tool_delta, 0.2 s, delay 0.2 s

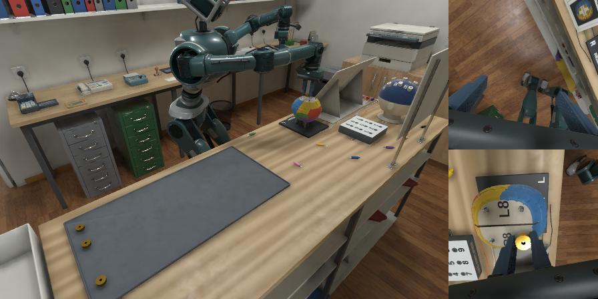R 402 477 1199, 0 100 0, -75 1 66, 22. L 320 358 1528, 0 100 0, -12 0 -99, 110. Base. Camera 642, -1 56 83, 100 2 0

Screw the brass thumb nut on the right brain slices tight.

R499501500499500425515 L500500500 B500500500
